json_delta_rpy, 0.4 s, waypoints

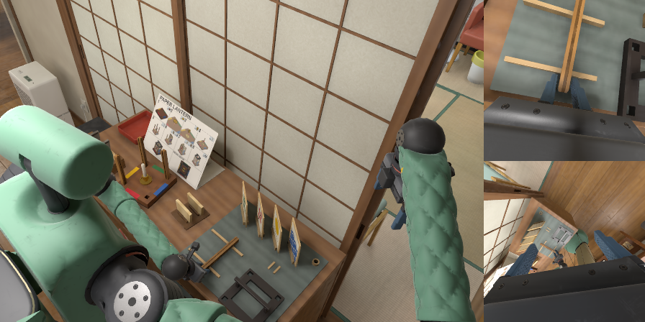R 619 -481 680, 0 0 -100, -67 -75 0, 110. L 422 -12 30, 59 0 -81, 1 -100 0, 27. Camera -52 -600 1392, 53 46 -71, 69 -73 4

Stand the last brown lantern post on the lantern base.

{"right": {"position": {"x": -0.5, "y": -0.2, "z": 0.1}}, "left": {"position": {"x": 2.1, "y": -0.4, "z": -2.0}, "rotation": {"roll": 0.0, "pitch": 0.1, "yaw": 0.0}, "grip": 0.00}}
